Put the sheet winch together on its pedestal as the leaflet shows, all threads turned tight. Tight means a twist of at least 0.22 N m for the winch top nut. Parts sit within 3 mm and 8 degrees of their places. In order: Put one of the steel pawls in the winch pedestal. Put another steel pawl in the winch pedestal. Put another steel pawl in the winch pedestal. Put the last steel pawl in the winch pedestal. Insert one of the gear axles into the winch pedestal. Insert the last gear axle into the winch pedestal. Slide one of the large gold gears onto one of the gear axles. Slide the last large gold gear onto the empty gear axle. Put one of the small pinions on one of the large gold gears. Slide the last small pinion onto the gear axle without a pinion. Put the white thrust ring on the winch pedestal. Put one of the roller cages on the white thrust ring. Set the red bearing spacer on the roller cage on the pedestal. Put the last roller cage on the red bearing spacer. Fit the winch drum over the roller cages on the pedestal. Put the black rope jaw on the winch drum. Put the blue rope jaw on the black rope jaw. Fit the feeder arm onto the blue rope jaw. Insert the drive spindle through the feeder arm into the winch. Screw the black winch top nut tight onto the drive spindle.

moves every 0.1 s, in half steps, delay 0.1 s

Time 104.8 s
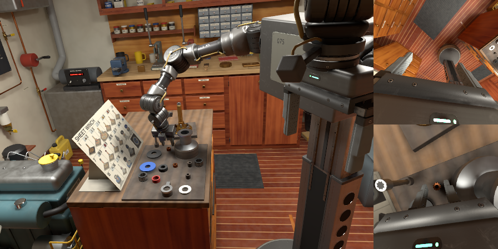C526 R460685565509593536597500478041e482577571 L545559342500600500461500592110e607484355

R500522500
R500514500
R500506500
hold
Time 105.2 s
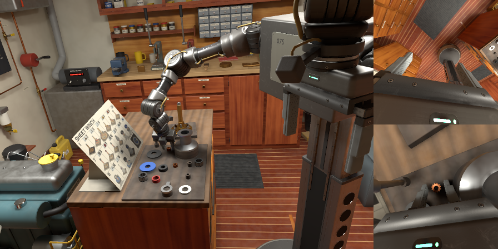C526 R460689565509593536597500478041e482580569 L545559342500600500461500592110e607484355

hold
R500500500501500501473
hold
R500500500500500500500
R501500501
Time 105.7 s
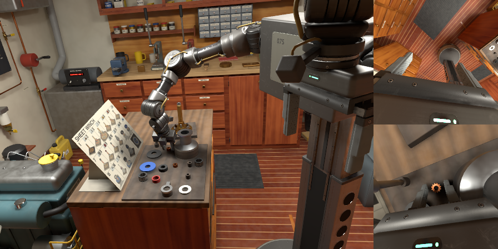C526 R460689565508593537597500478023e482580569 L545559342500600500461500592110e607484355

hold
hold
R500492500
R500476500e496478504
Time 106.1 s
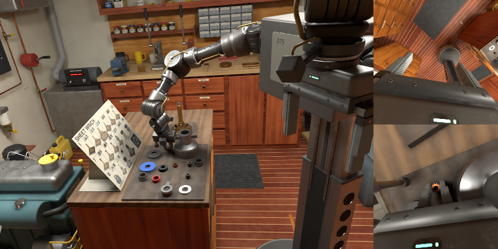C526 R460689565508593537597500478022e482579570 L545559342500600500461500592110e607484355

R500450503
R505424509500496500500
R511410523500492500500
R516406540500488500500
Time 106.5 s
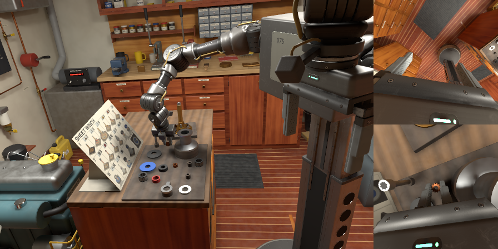C526 R461677566507593537598501480022e483569577 L545560342500600500461500592110e607484355

R524418557499484499500
R530438576501480499500
R535462590501478499500
R537486597500476500500
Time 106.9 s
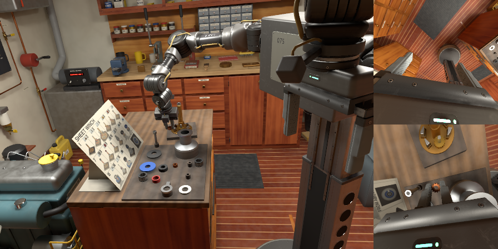C526 R466661580503593537600500492022e492560595 L545559342500600500461500592110e607484355

R538508596500476500500
R537524592500478500500
R532534577500480500500
R524540563500482500500
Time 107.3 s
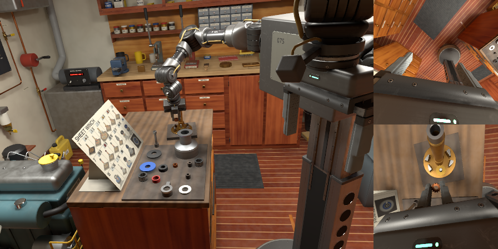C526 R473664600497593537600500509022e505560610 L545559342500600500461500592110e607484355

R516536540500488500500
R508530520500494500500
R503520506
hold
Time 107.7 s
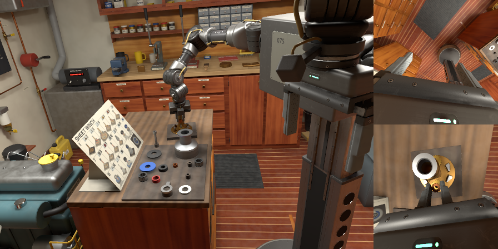C526 R476671607494593537599500516022e508562612 L545559342500600500461500592110e607484355

hold
hold
hold
hold
hold
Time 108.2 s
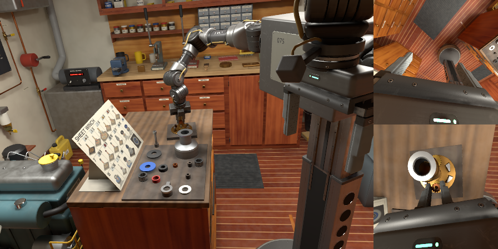C526 R476671607494593537599500516022e508562612 L545559342500600500461500592110e607484355

R499502499
R500504497
R500506497
R501508499
R500510500
